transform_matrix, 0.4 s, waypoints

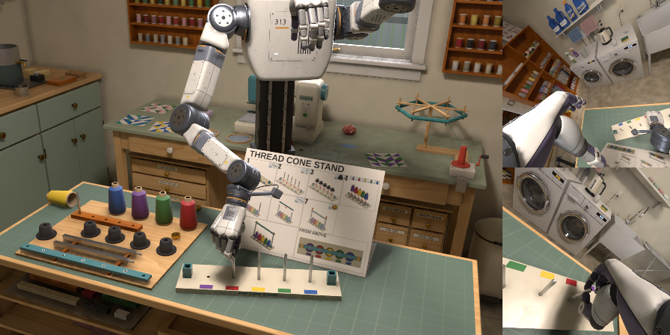R 620 -264 82, 6 -3 -100, 86 -50 7, 0, tips 17 36 106, 19 54 108, 6 44 63, -10 43 56, -22 42 51. L 557 -96 635, 0 0 -100, -100 0 0, 96, tips 15 12 123, 21 -106 124, 4 -106 125, -13 -107 122, -28 -104 102. Base. Camera 1739 -423 840, -90 16 -40, 17 99 2
right matrix: 0.504 0.861 0.061 0.620 0.864 -0.503 -0.032 -0.264 0.003 0.069 -0.998 0.082; gripper: 0.000; thumb: 0.017 0.036 0.106; index: 0.019 0.054 0.108; middle: 0.006 0.044 0.063; ring: -0.010 0.043 0.056; little: -0.022 0.042 0.051
left matrix: 0.001 -1.000 0.000 0.557 -1.000 -0.001 -0.001 -0.096 0.001 0.000 -1.000 0.635; gripper: 0.096; thumb: 0.015 0.012 0.123; index: 0.021 -0.106 0.124; middle: 0.004 -0.106 0.125; ring: -0.013 -0.107 0.122; little: -0.028 -0.104 0.102
base: 0.000 0.000 0.000

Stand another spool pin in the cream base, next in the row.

right matrix: 0.505 0.861 0.058 0.620 0.863 -0.504 -0.032 -0.264 0.002 0.066 -0.998 0.083; gripper: 0.009; thumb: 0.017 0.027 0.107; index: 0.018 0.063 0.108; middle: 0.006 0.044 0.066; ring: -0.010 0.042 0.057; little: -0.021 0.041 0.053
left matrix: 0.001 -1.000 -0.001 0.558 -1.000 -0.001 -0.001 -0.096 0.001 0.001 -1.000 0.634
